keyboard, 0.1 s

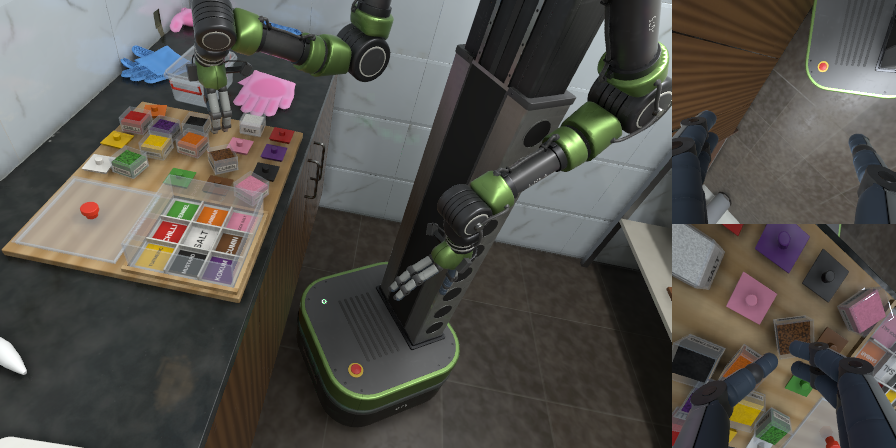R -195 562 835, 8 99 -13, 47 -15 -87, 12, tips 0 -15 145, 12 14 146, -12 14 146. L 278 750 564, -35 93 -15, 85 38 36, 126, tips 0 75 145, 12 -74 147, -12 -74 147. Base. Camera 1537, 9 71 70, 99 -12 0

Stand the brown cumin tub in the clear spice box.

R> f8
